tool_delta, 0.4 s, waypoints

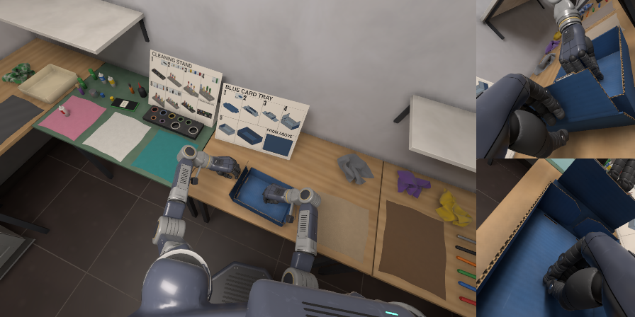R 186 987 350, -11 99 6, -87 -12 48, 0, tips 15 45 122, 22 50 125, 4 44 122, -13 51 121, -28 53 109. L 20 915 438, 42 91 -2, -91 42 4, 13, tips 15 -33 125, 21 -61 125, 4 -60 125, -12 -60 122, -27 -63 109. Base. Camera 1004, 4 86 50, 100 -5 0

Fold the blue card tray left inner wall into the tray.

R503498516502501499500t504528484i496482491m500497499l500500500 L501500502500500500501t500499500i499500500m500500500r500500500l500500500 B500500500
